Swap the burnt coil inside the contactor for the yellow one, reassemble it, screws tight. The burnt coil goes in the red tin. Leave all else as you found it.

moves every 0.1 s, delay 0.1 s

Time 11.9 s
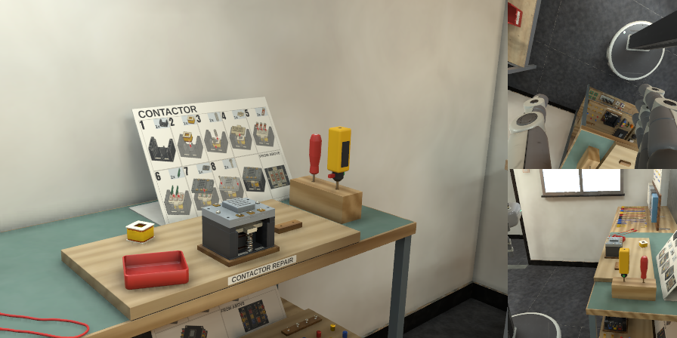C514 R662555528500600500450500413152t500408676i530590678m500590678r470590678e615422469

hold
B505500502
B518500508
B533500516
B544501522
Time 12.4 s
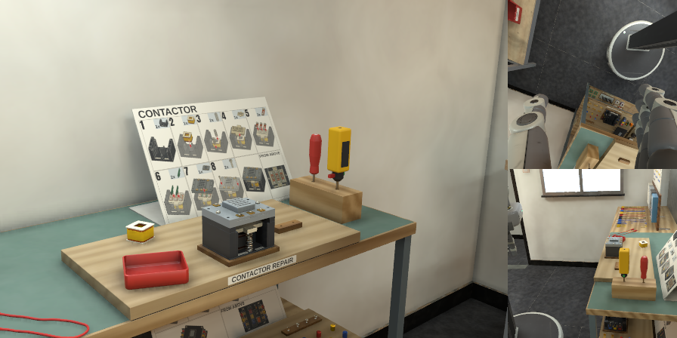C514 R657555530499600500452500412152t500408676i530590678m500590678r470590678e612422471

R497500501 B549501525
B548501522
B539501518
B525500512
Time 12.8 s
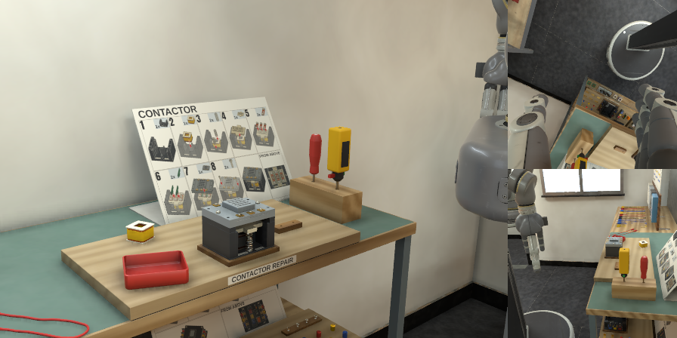C514 R628555542500600500458500409152t500408676i530590678m500590678r470590678e589422479

hold
hold
hold
hold
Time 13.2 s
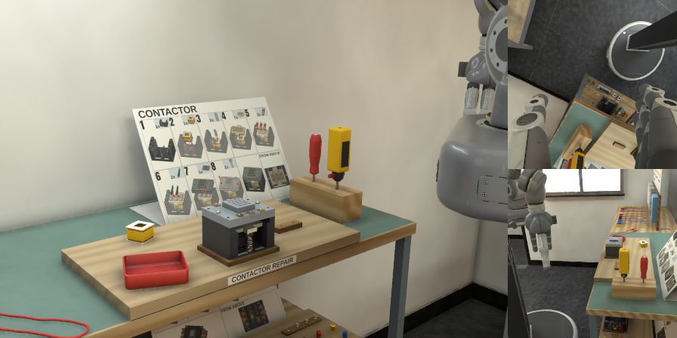C514 R624555544500600500459500409152t500408676i530590678m500590678r470590678e582422481

hold
hold
hold
hold
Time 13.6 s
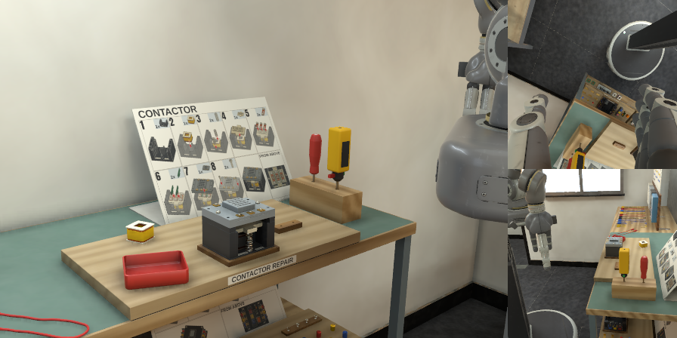C514 R624555544500600500459500409152t500408676i530590678m500590678r470590678e582422481

hold
R493499504500493500500t500505500i500494500m500494500r500494500
R486498509500484500500t500512500i500488500m500488500r500488500
R477496514500475500500i500489500m500489500r500489500
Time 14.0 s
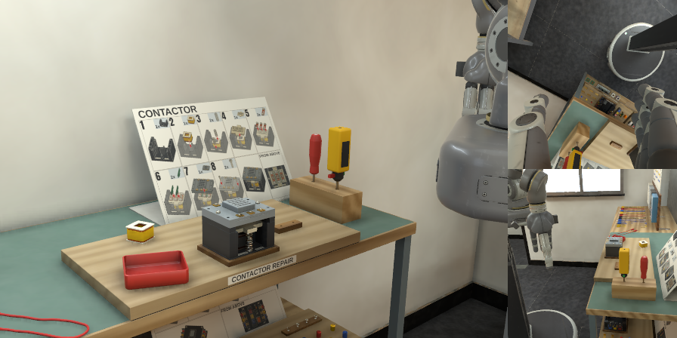C514 R622555545500600500467500406152t500411676i530586679m500586679r470586679e582422481

R470496518500468500500t500510499i500490499m500490499r500490499
R468495520500465500500t500508499i500490499m500490499r500490499
R468495520500465500500t500507500i500489500m500489500r500489500
R467496520500465500500t500506500i500495500m500495500r500495500
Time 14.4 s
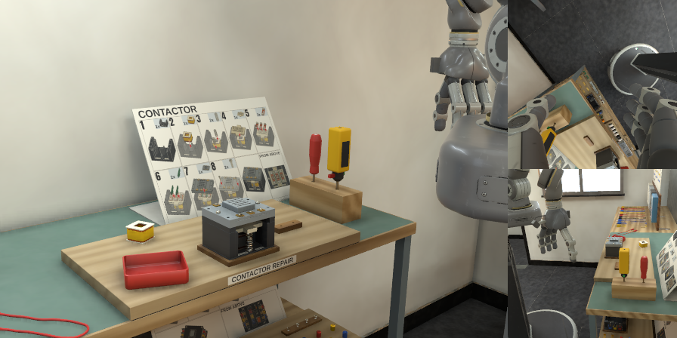C514 R609553553500600500516500401125t500423676i530571678m500571678r470571678e581423481

R468496519500466500500t500507500i500495500m500495500r500495500
R468496519500466501500t500508500i500495500m500495500r500495500e502503505
R468497520500465501500t500499500i500498500m500498500r500498500
R468497520501465501500t500511501i500492501m500492501r500492501
